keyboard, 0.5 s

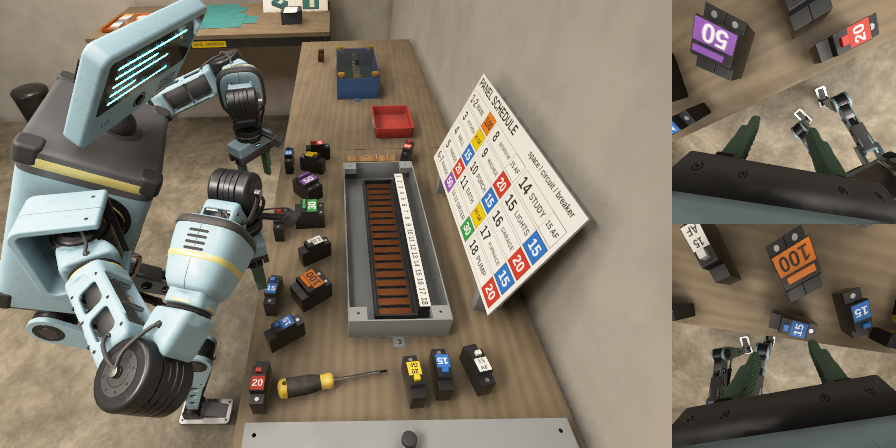R -178 607 519, 0 100 1, 38 0 -93, 65. L -227 610 850, 0 100 1, -61 1 -79, 65. Base. Camera 1565, -2 68 73, 100 2 0

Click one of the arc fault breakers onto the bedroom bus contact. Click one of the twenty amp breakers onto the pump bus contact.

B 88 -55 -14.7
